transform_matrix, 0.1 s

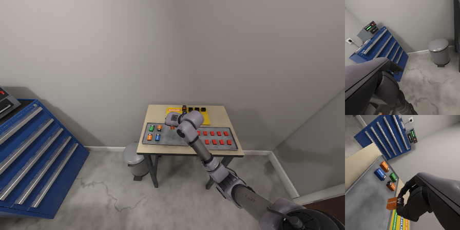R 588 -374 90, 37 -36 -86, 82 55 12, 9, tips 12 29 124, 22 63 125, 5 44 67, -11 40 59, -27 38 55. L 414 301 -9, 0 0 -100, -100 0 0, 96, tips 15 12 123, 26 -105 124, 5 -106 125, -16 -106 122, -40 -102 103. Base. Head -41 45. Camera 221 -54 655, 53 -47 -70, -66 -75 0
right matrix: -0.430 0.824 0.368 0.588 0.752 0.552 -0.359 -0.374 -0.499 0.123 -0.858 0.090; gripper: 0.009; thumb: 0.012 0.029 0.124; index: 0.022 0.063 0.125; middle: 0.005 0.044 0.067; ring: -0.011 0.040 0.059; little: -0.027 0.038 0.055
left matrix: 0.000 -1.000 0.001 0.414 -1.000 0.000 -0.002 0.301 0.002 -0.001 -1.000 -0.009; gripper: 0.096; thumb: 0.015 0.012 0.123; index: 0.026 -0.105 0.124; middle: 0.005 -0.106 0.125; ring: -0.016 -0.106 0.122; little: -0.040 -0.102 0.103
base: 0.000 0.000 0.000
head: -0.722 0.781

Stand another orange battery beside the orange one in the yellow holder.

right matrix: -0.440 0.821 0.365 0.600 0.758 0.557 -0.340 -0.422 -0.482 0.127 -0.867 0.100; gripper: 0.000; thumb: 0.018 0.050 0.117; index: 0.020 0.042 0.116; middle: 0.005 0.044 0.065; ring: -0.011 0.041 0.057; little: -0.027 0.038 0.054
left matrix: 0.000 -1.000 0.000 0.414 -1.000 0.000 -0.001 0.302 0.001 0.000 -1.000 -0.009
